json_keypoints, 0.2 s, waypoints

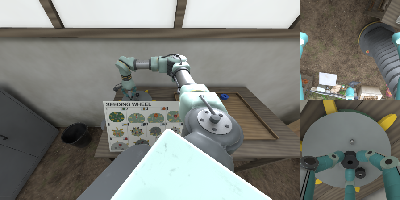R 522 -371 943, 0 0 -100, 83 -57 0, 25, tips 0 -20 147, 17 10 146, -19 11 146. L 497 190 1209, 0 0 -100, 0 -100 0, 142, tips 0 82 147, 71 -41 147, -71 -41 147. Base. Head -50 46. Camera 79 -62 1444, 44 -53 -72, -77 -64 0
{"right": {"points": [522.1, -371.0, 1062.8, 503.4, -358.2, 942.8, 540.6, -383.6, 942.7], "thumb": [0.0, -19.6, 146.5], "index": [17.5, 10.4, 146.5], "middle": [-18.6, 10.7, 146.4]}, "left": {"points": [497.0, 189.8, 1328.6, 496.9, 108.8, 1208.5, 496.9, 270.9, 1208.6], "thumb": [0.0, 82.0, 146.6], "index": [71.1, -41.1, 146.5], "middle": [-71.1, -41.0, 146.5]}, "base": [0.0, 0.0, 0.000], "head": [-0.873, 0.802]}

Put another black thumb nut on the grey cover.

{"right": {"points": [528.3, -361.2, 1063.9, 515.4, -353.0, 943.9, 541.7, -368.4, 943.9], "thumb": [0.0, -11.8, 143.5], "index": [6.6, 4.1, 141.4], "middle": [-7.5, 4.3, 141.7]}, "left": {"points": [496.0, 189.4, 1328.9, 496.0, 108.2, 1209.0, 496.0, 270.3, 1208.9]}, "base": [-0.3, -0.1, 0.000], "head": [-0.869, 0.801]}
